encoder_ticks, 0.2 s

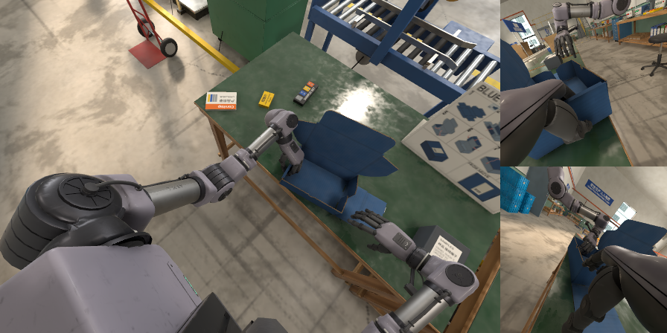R joints 22 16 84 75 -98 -72, 496 -198 899, -3 37 -93, 10 93 37, 96, tips 15 -12 123, 26 105 124, 5 106 125, -16 107 122, -40 102 103. L joints 28 1 69 49 -103 -67, 493 139 844, -28 -17 -94, -15 98 -13, 3, tips 17 -39 123, 21 -58 125, 5 -56 125, -12 -55 120, -29 -53 109. Torso joints 510. Base. Camera 198 42 1597, 25 27 -93, 73 -68 0
2293,2232,3007,2902,934,1233,96,15,-12,123,26,105,124,5,106,125,-16,107,122,-40,102,103,2372,2061,2838,2605,871,1281,3,17,-39,123,21,-58,125,5,-56,125,-12,-55,120,-29,-53,109,510,0,0,2048

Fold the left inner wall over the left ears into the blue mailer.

2295,2231,3004,2900,933,1232,96,15,-12,123,26,105,125,5,107,125,-16,107,121,-40,101,103,2372,2062,2839,2607,871,1280,0,20,-69,107,19,-36,115,5,-45,119,-12,-55,120,-30,-52,109,510,-3,58,1987
